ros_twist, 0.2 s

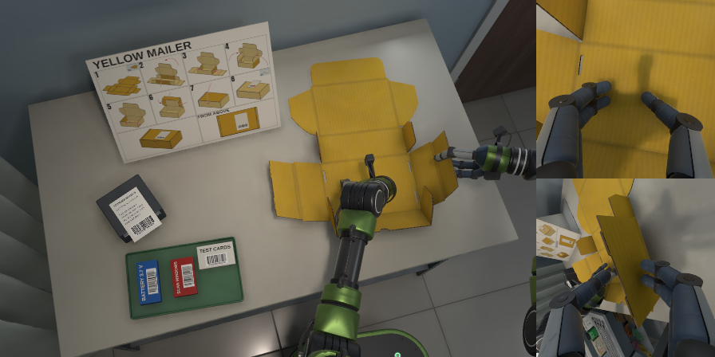R 560 -183 936, 31 58 -75, -26 -71 -66, 40, tips 0 -29 145, 12 28 147, -12 28 147. L 569 9 823, 43 10 -90, 4 -99 -9, 41, tips 0 30 145, 12 -27 146, -12 -28 147. Base. Camera 158 316 2144, 33 -6 -94, -14 -99 1

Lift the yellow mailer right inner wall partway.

right_twist: {linear: {x: 0.003, y: -0.156, z: -0.003}, angular: {x: -0.11, y: 0.02, z: -0.04}}
right_gripper: {position: 0.039}
right_thumb: {thumb_x: 0.000, thumb_y: 0.000, thumb_z: 0.000}
right_index: {index_x: 0.000, index_y: 0.000, index_z: 0.000}
right_middle: {middle_x: 0.000, middle_y: 0.000, middle_z: 0.000}
left_twist: {linear: {x: 0.000, y: 0.000, z: 0.000}, angular: {x: 0.00, y: 0.00, z: 0.00}}
left_gripper: {position: 0.053}
left_thumb: {thumb_x: 0.000, thumb_y: 0.000, thumb_z: 0.000}
left_index: {index_x: 0.000, index_y: 0.000, index_z: 0.000}
left_middle: {middle_x: 0.000, middle_y: 0.000, middle_z: 0.000}
cmd_vel: {linear: {x: 0.000, y: 0.000}, angular: {z: 0.00}}
